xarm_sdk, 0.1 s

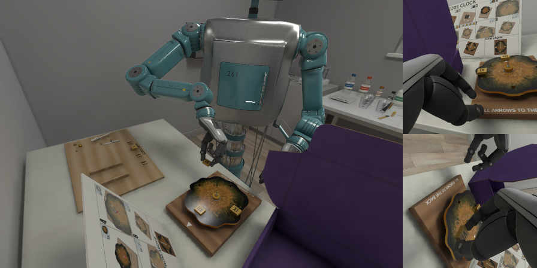R 457 -65 901, 40 -21 -89, 45 89 -1, 11, tips 15 29 124, 15 66 126, 7 44 66. L 470 115 881, 16 -52 -84, -97 6 -22, 5, tips 15 -32 124, 16 -61 125, 6 -44 75. Base. Camera 953 16 1288, -85 -18 -50, -24 97 5
right.set_servo_cartesian([457.0, -64.7, 901.1, -179.5, 27.0, 153.7])
right.set_gripper_position(96)
right.move_thumb(15.3, 29.3, 124.3)
right.move_index(15.3, 66.2, 125.9)
right.move_middle(6.8, 44.1, 66.4)
left.set_servo_cartesian([469.6, 115.5, 881.0, -165.3, -30.0, -101.3])
left.set_gripper_position(46)
left.move_thumb(14.7, -32.3, 124.0)
left.move_index(15.5, -61.3, 124.9)
left.move_middle(6.2, -43.7, 74.5)
base.move(0.0, 0.0, 0.0)

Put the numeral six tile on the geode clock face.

right.set_servo_cartesian([476.4, -15.6, 898.1, -179.5, 27.0, 152.2])
right.set_gripper_position(0)
right.move_thumb(16.0, 36.3, 122.7)
right.move_index(16.1, 59.3, 124.5)
right.move_middle(6.7, 44.1, 66.3)
left.set_servo_cartesian([469.5, 115.5, 881.1, -165.2, -30.1, -101.3])
left.set_gripper_position(49)
left.move_thumb(14.7, -32.0, 124.1)
left.move_index(15.3, -61.8, 124.9)
left.move_middle(6.2, -43.5, 74.5)
base.move(0.0, -0.1, 0.0)
